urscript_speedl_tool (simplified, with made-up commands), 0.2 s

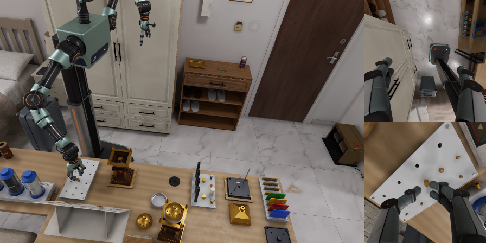R -521 1303 875, -1 100 0, -66 0 -75, 15, tips 0 -17 146, 12 16 146, -12 16 147. L -207 796 1754, 0 100 0, -24 0 -97, 126, tips 0 75 145, 12 -74 147, -12 -74 147. Base. Camera 1377, 6 67 74, 100 -9 0

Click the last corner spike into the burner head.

right: speedl(in_tool([0.001, 0.001, 0.015, 0.01, 0.02, -0.02]), a=5)
right: rq_move(223)
right: set_thumb([0.000, 0.000, 0.000])
right: set_index([0.000, 0.000, 0.000])
right: set_middle([0.000, 0.000, 0.000])
left: speedl(in_tool([0.000, 0.000, 0.000, 0.00, 0.00, 0.00]), a=5)
left: rq_move(0)
left: set_thumb([0.000, 0.000, 0.000])
left: set_index([0.000, 0.000, 0.000])
left: set_middle([0.000, 0.000, 0.000])
set_base([0.000, 0.000, 0.00])
